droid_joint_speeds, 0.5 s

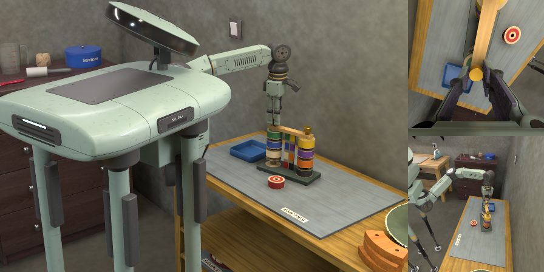R joints -48 116 81 85 65 100 39, 755 8 209, 0 0 -100, -99 -16 0, 25. Torso joints 617. Base. Camera -832 -916 866, 73 58 -37, 62 -79 0

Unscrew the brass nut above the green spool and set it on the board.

[0.00, 0.00, 0.01, -0.01, 0.00, 0.00, -2.08, 0.84, 0.001, 0.000, 0.000, 0.000]
